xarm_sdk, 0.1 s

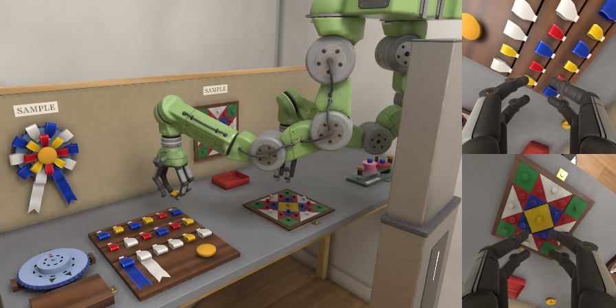R 316 44 987, 2 0 -100, -38 93 0, 32, tips 18 -24 146, 18 24 147, -18 24 147, -18 -24 147. L 469 398 985, 0 0 -100, 93 37 0, 33, tips 18 24 146, 18 -24 146, -18 -24 147, -18 24 146. Base. Camera -396 1017 1452, 67 -67 -31, -71 -71 0
right.set_servo_cartesian([315.6, 43.9, 986.7, -179.9, 1.1, -157.8])
right.set_gripper_position(213)
right.move_thumb(18.2, -24.0, 146.4)
right.move_index(18.4, 23.7, 146.7)
right.move_middle(-18.4, 23.8, 146.6)
right.move_ring(-18.4, -23.8, 146.7)
left.set_servo_cartesian([469.3, 398.3, 985.5, 179.9, -0.2, 112.0])
left.set_gripper_position(221)
left.move_thumb(18.5, 24.4, 146.4)
left.move_index(18.4, -24.3, 146.3)
left.move_middle(-18.4, -23.6, 146.8)
left.move_ring(-18.4, 23.7, 146.5)
base.move(0.0, 0.0, 0.0)

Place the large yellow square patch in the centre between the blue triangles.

right.set_servo_cartesian([315.0, 43.9, 997.6, -180.0, 0.2, -157.8])
right.set_gripper_position(212)
right.move_thumb(18.2, -24.3, 146.6)
right.move_index(18.4, 23.1, 147.0)
right.move_middle(-18.4, 23.9, 146.6)
right.move_ring(-18.4, -23.6, 146.8)
left.set_servo_cartesian([468.9, 398.0, 985.8, 179.9, -0.2, 112.0])
left.move_thumb(18.5, 24.3, 146.9)
left.move_index(18.4, -24.2, 146.3)
left.move_middle(-18.4, -23.7, 146.7)
left.move_ring(-18.4, 22.9, 146.5)
base.move(0.0, -0.1, 0.0)
